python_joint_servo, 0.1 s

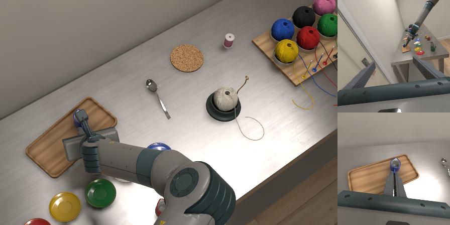R joints -54 113 17 97 40 -26 -94, 656 -638 36, 63 -20 -75, -31 -95 0, 4. L joints 35 20 -9 126 -103 78 -28, 574 44 281, 34 -91 -23, -93 -29 -25, 128. Torso joints 674. Camera 16 -310 1354, 37 -36 -86, -60 -80 8
right.servo_j([-0.951, 1.974, 0.289, 1.695, 0.697, -0.454, -1.633])
right.gripper.move(0.004)
left.servo_j([0.618, 0.351, -0.157, 2.195, -1.795, 1.357, -0.492])
left.gripper.move(0.128)
torso.move(0.674)

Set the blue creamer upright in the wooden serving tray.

right.servo_j([-0.949, 1.980, 0.284, 1.693, 0.706, -0.452, -1.637])
right.gripper.move(0.000)
